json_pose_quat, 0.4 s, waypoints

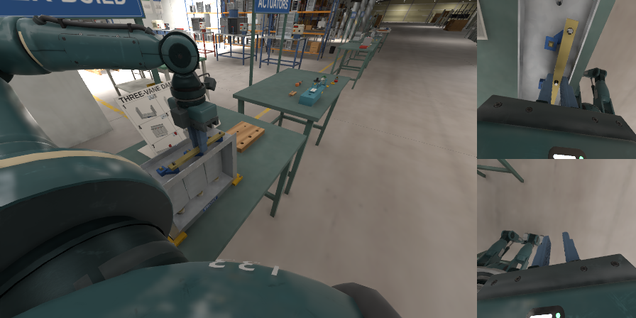R 332 -416 321, 28 9 -95, 34 -94 1, 24. L 310 332 232, 1 1 -100, -1 -100 -1, 16. Base. Head 36 42. Camera 97 49 489, 60 44 -67, 59 -81 0
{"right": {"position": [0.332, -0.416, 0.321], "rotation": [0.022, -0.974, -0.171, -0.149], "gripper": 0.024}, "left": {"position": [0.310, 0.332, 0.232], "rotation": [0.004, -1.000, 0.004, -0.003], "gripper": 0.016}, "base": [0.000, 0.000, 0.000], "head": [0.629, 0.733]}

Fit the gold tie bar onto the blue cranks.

{"right": {"position": [0.331, -0.416, 0.321]}, "left": {"position": [0.310, 0.332, 0.228], "rotation": [-0.002, -1.000, 0.004, -0.002], "gripper": 0.000}, "head": [0.627, 0.733]}
